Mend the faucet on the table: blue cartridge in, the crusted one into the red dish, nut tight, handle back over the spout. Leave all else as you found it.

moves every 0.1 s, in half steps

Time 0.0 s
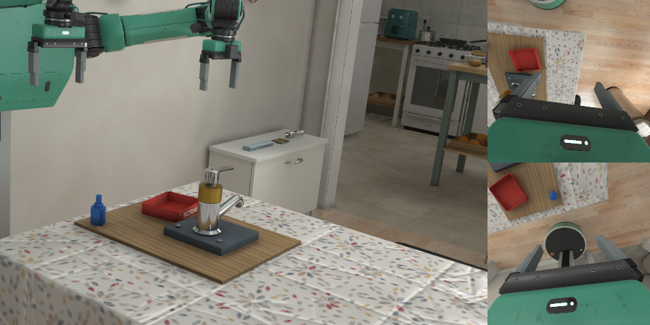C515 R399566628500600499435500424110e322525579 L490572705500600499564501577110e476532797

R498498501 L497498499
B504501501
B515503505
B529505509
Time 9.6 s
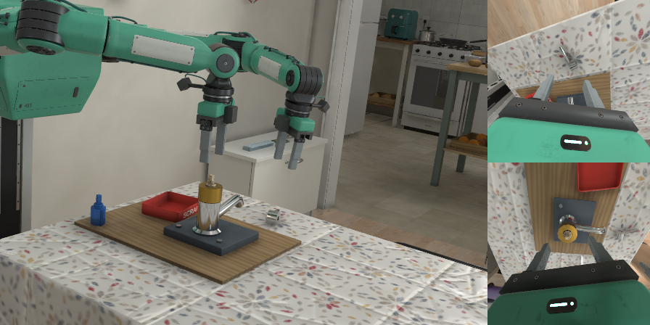C515 R491597614500600500535500594078e400531595 L537611659488599505543510410060e500550739

L503566485494572515500
L501562486493568516500
L502552487492560514500
L500542488490552510500
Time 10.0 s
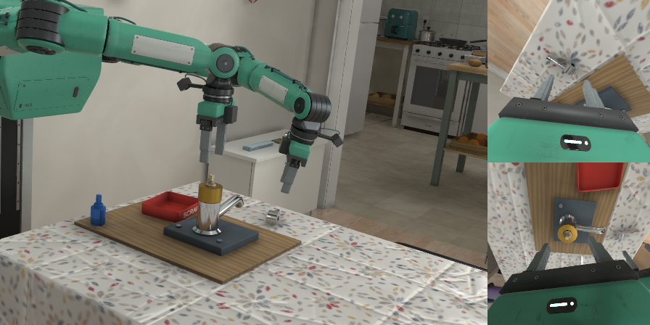C515 R491597614500600500535500594078e400531595 L538625656479597508493507401060e497560728

L500532491490542508500
L499522494493532504500
L498514497495522503500
L497508499497514502500
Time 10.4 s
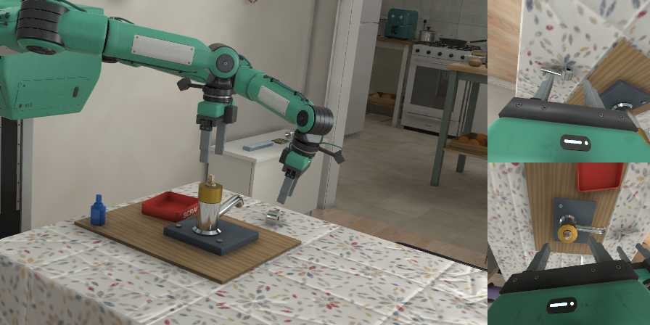C515 R491597614500600500534500594078e400531595 L539631654477597508467500406060e495564724

hold
hold
hold
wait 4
L495496498
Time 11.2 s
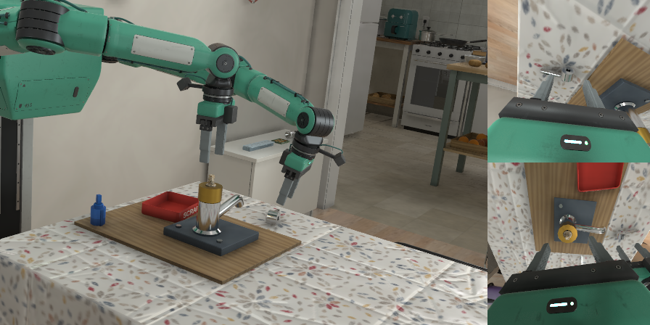C515 R491597614500600500535500594078e400531595 L539632654477597508465500406060e495564723

hold
L495496498
L496498500
hold
hold
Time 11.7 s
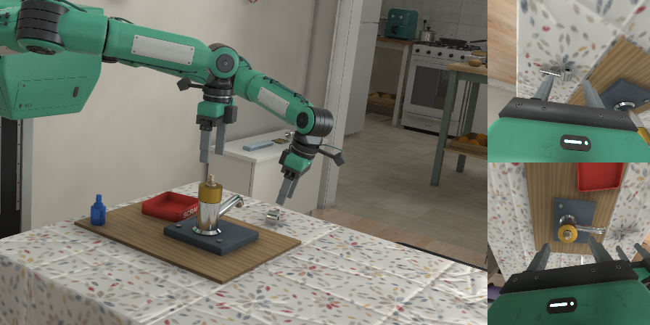C515 R491597614500600500535500594078e400531595 L539632654477597508465500406060e495564723

L493508504
L490526508e497510495
L490542510
L490548510
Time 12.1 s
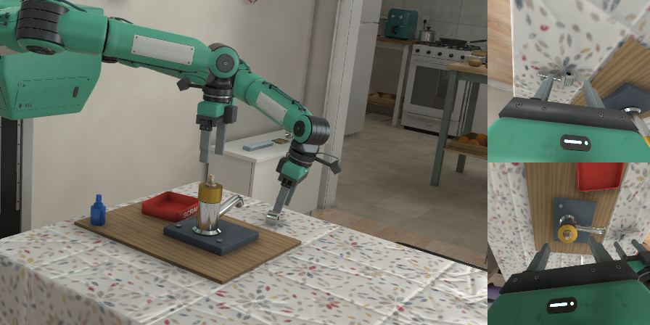C515 R491597614500600500535500594078e400531595 L537639655477597508465500406060e495566724

L486546508
L487538505
L490524503
hold
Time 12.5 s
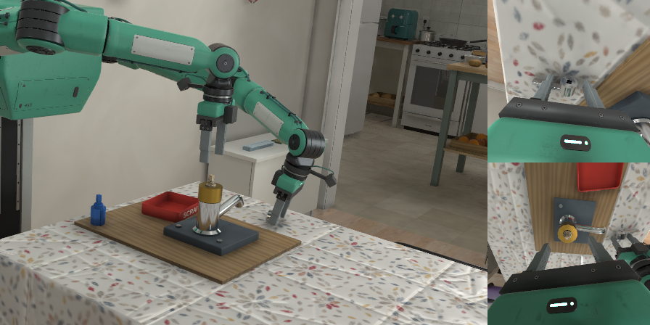C515 R491597614500600500535500594078e400531595 L536646656477597509465500406060e495571725

L496500500
L496496500500500500460
L497496502500500500460
L498496501500500500460
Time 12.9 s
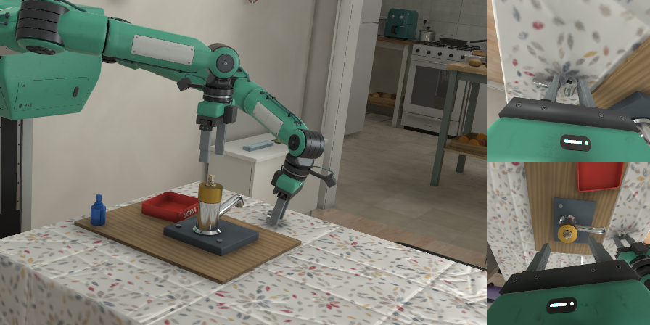C515 R491597614500600500535500594078e400531595 L535646656477597508465500406033e495571726

L498498501500500500463
hold
hold
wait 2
R505504502500518500500 L496482500
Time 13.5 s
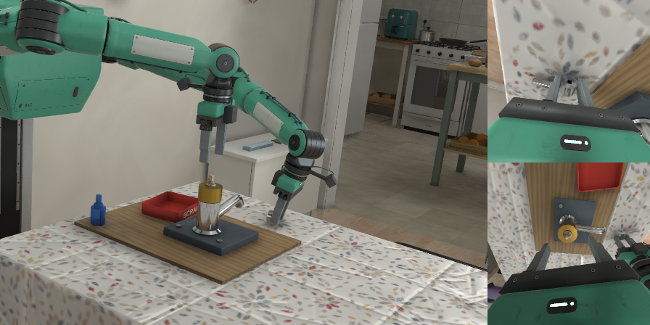C515 R491597614500600500536500593078e400531595 L535646656477597509465500406033e495571725

R512510500500540500500 L497464502
R507516501500564500500 L499438503499500498500
R500516500499582498500 L497420504501500497500e509458511
R497510499499590498500 L498406505498500492500e514446524
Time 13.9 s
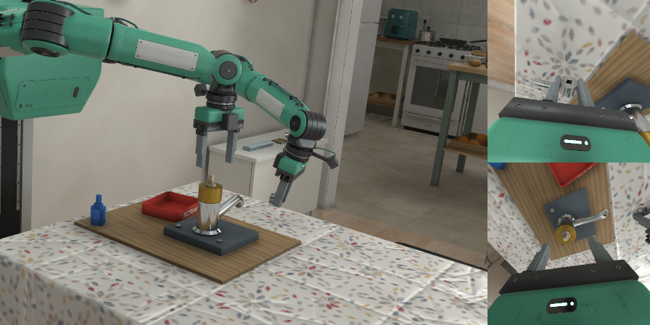C515 R493601614500600500578500563078e402532596 L536632656479597508465500406033e497565729

R496502500500592500500 L498402508495500487500e515446540
R497498502500594500500 L500400512493498483500e514448545
R498496501500594500500 L501404511494498481500e512452542
R497496499500592500500 L503414510494500481500e507458533
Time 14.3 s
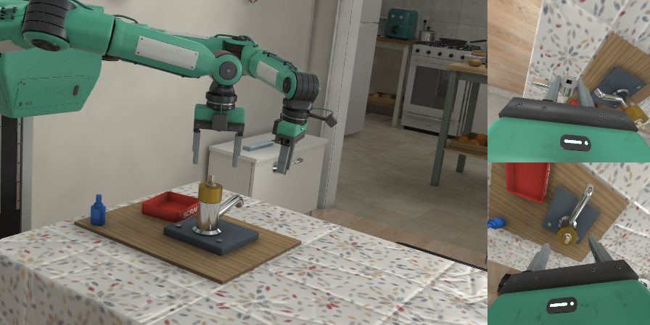C515 R493601614500600500600500497078e402529598 L536611658492600503466500406033e501552740

R496500497500592500500 L500430509494500485500e504468528
R499496498499594498500 L500444504496500489500e501472513
R497498499499590498500 L499466503498500492500
R496498500500570500500 L498482501
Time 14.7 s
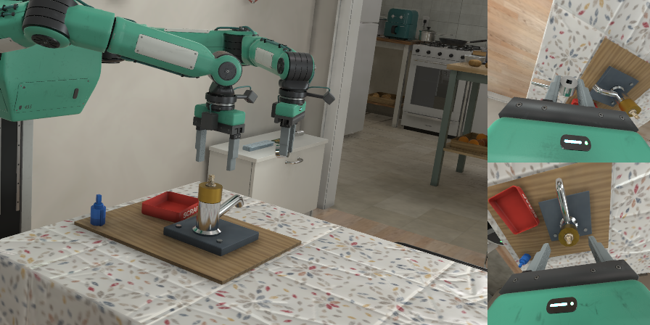C515 R493601614500600499576500435078e402528599 L537601659500600500466500406033e501546746

R497496499500548500500
R496498500500526500500
hold
hold
hold
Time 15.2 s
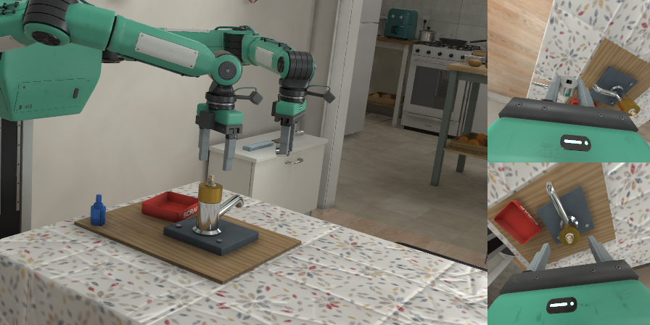C515 R493601614500600499565500424078e402527600 L537601659500600500466500406033e501546746

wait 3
R496498500
hold
R495496498
hold
R496498500
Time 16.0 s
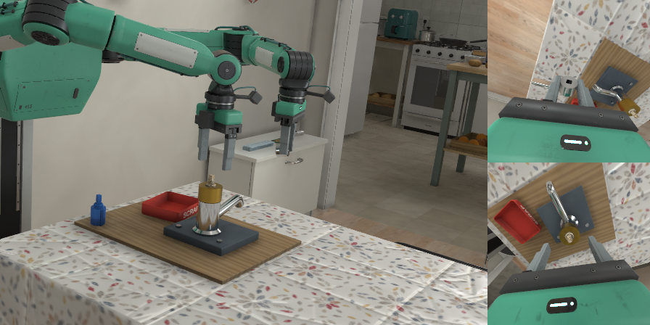C515 R492600614500600499565500424078e402526599 L537601659500600500466500406033e501546746

R496502500
R494516497502502499500
R492534493
R492554493500502500500
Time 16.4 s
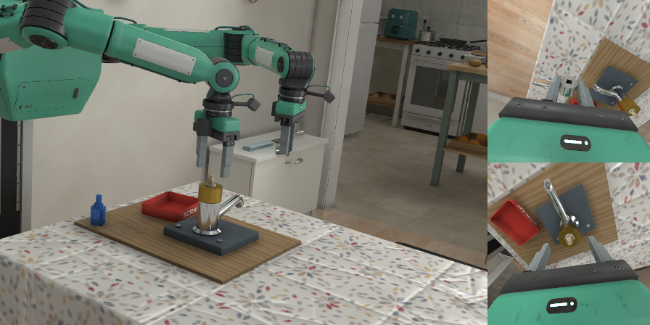C515 R491606613500600500564500423078e402528598 L537601659500600500466500406033e501546746

R493564495
R496554497e513532502
R497540499500500500460e509524504
R496520500500500500460e507514505
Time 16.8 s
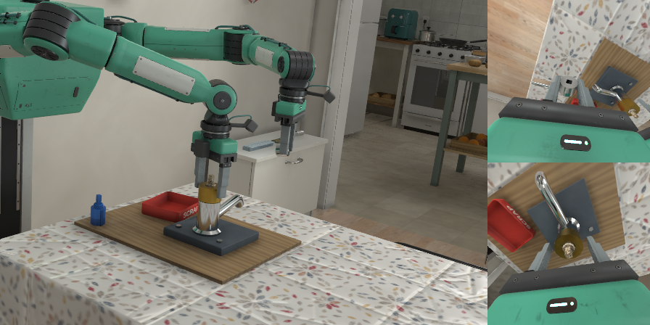C515 R491618612499600500564500423062e403534598 L537601659500600500466500406033e501545746

R496506500500500500460
R497496502500500500460
R497496502499492498490
R497496502499454498490
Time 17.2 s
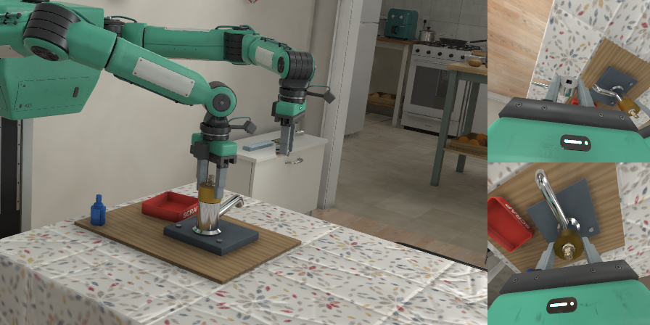C515 R491618612500600500569500427054e403534598 L537601659500600500466500406033e501545746

R497496502500412500490
R497496502500392500500
R497496502500388500500
R495496503500386500500
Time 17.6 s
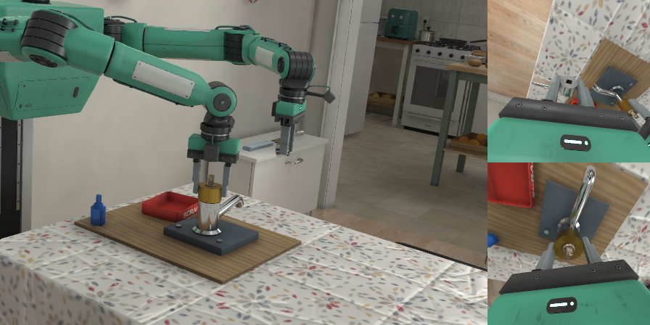C515 R491618612500600499600500498054e403537596 L537601659500600500466500406033e501545746

R495496503500386500500
R495496503501388502500
R495496503501388502500
R493496504501388502500
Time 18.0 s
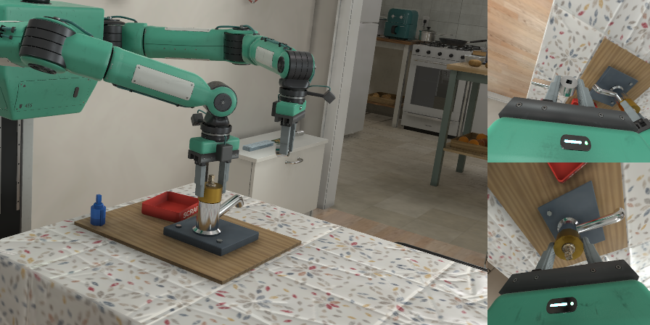C515 R492618612500600500568500574054e402541595 L537601659500600500466500406033e501545746

R493496504501386502500
R492496502501386502500e504512503
R494496501500388500500
R494496501500388500500
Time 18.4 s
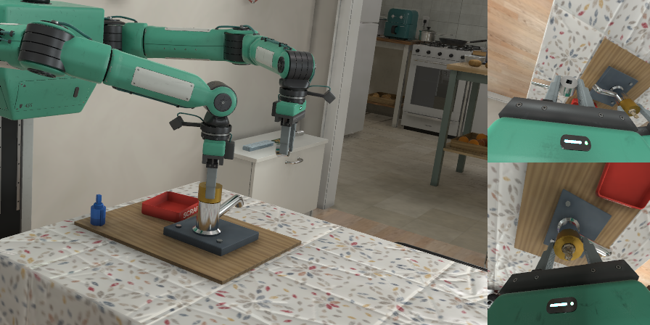C515 R492618612501600500490500599054e402543594 L537601659500600500466500406033e501545746

R494496501500388500500
R494496501500386500500
R494496501500386500500
R494496501500388500500
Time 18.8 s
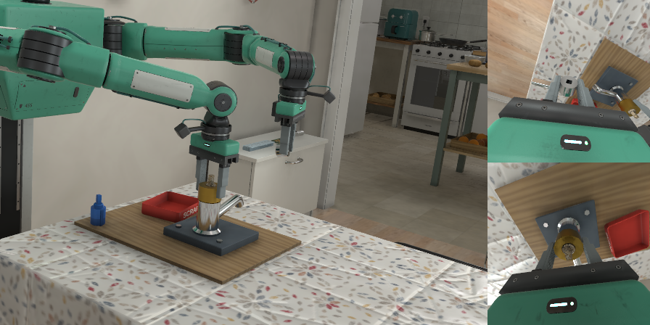C515 R491618612500600500419500558054e401545593 L537601659500600500466500406033e501545746

R494496501500388500500
R494496501500388500500
R496496500500386500500e506506506
R496496500500386500500
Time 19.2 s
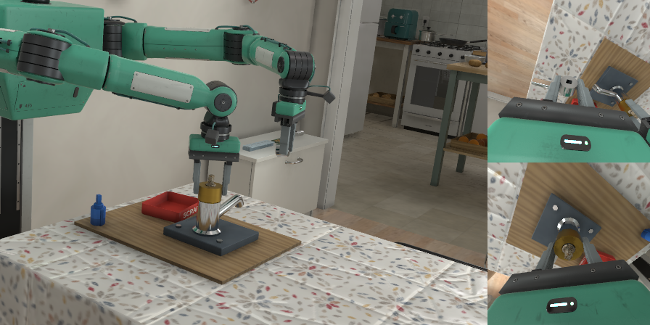C515 R491617612500600500403500477054e401547593 L537601659500600500466500406033e501545746

R496496500499388498500
R496496500499390498500
R496496500499394498500
R496496500499416498500
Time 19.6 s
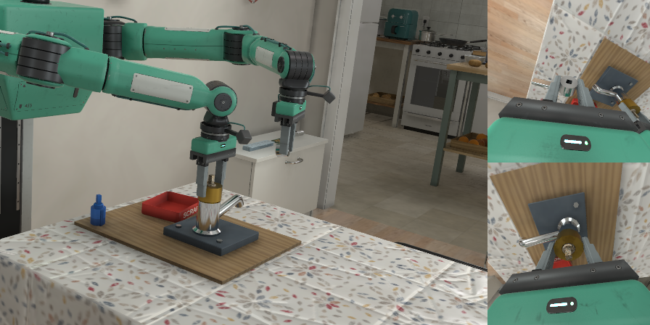C515 R491617612500600500448500414054e401548593 L537601659500600500466500406033e501545746

R496496500500444500500
R497498502500472500500
hold
hold
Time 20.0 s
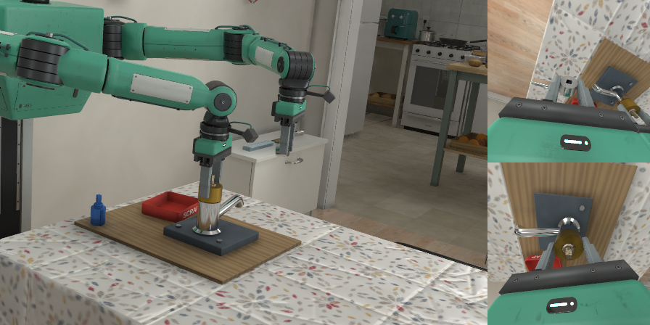C515 R491617612500600500465500406054e401549592 L537601659500600500466500406033e501545746

R497498502500500500521
hold
hold
R497496499
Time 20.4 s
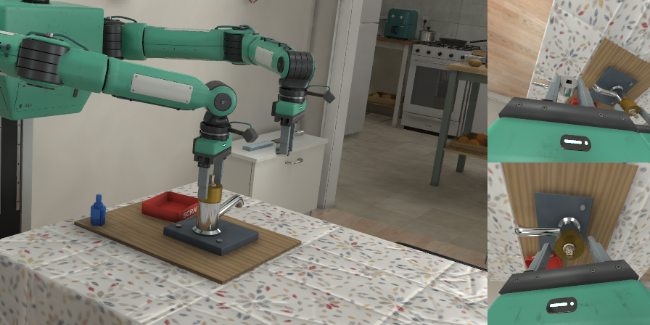C515 R491617613500600500465500406075e401549593 L537601659500600500466500406033e501545746

R497496499500510500500
R497498499500550500500
R497498499500594500500
R497498499500614500500
